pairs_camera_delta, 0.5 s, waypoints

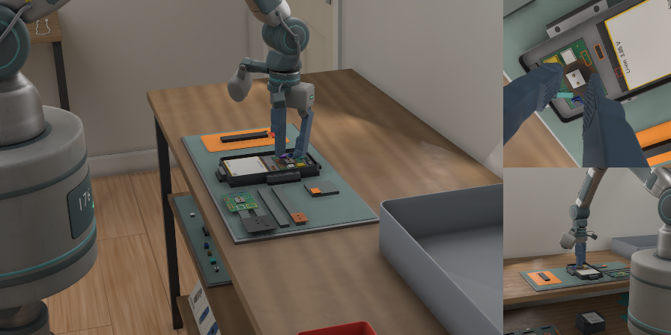R 66 -37 1768, -1 93 37, -89 -18 42, 29. Base. Camera 706, -4 -92 -39

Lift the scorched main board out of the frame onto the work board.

position x=-11 y=+5 z=-9 rotation rx=+0.2 ry=-33.3 rz=-12.9 | base forward=+0 left=+0 turn_left=+0.0
